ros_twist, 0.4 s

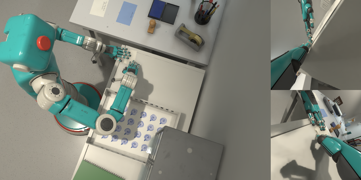R 361 -132 798, -5 -3 -100, 59 81 -5, 30, tips 31 56 53, 17 91 69, 3 100 68, -11 92 68, -25 81 56. L 356 -18 764, 36 -24 -90, -70 56 -44, 20, tips 37 -68 49, 18 -95 63, 2 -101 67, -12 -96 64, -26 -82 55. Camera 231 -449 1945, 10 20 -97, 90 -44 0

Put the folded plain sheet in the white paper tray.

right_twist: {linear: {x: 0.002, y: 0.000, z: -0.001}, angular: {x: 0.00, y: 0.00, z: 0.00}}
right_gripper: {position: 0.028}
right_thumb: {thumb_x: 0.003, thumb_y: 0.000, thumb_z: -0.002}
right_index: {index_x: 0.000, index_y: 0.000, index_z: 0.000}
right_middle: {middle_x: 0.000, middle_y: 0.000, middle_z: 0.000}
right_ring: {ring_x: 0.000, ring_y: 0.000, ring_z: 0.000}
right_little: {little_x: 0.000, little_y: 0.000, little_z: 0.000}
left_twist: {linear: {x: -0.009, y: 0.012, z: 0.033}, angular: {x: 0.00, y: 0.00, z: 0.00}}
left_gripper: {position: 0.015}
left_thumb: {thumb_x: 0.000, thumb_y: 0.000, thumb_z: 0.000}
left_index: {index_x: 0.000, index_y: 0.001, index_z: 0.003}
left_middle: {middle_x: 0.003, middle_y: 0.000, middle_z: 0.002}
left_ring: {ring_x: 0.000, ring_y: 0.000, ring_z: 0.000}
left_little: {little_x: 0.000, little_y: 0.000, little_z: 0.000}
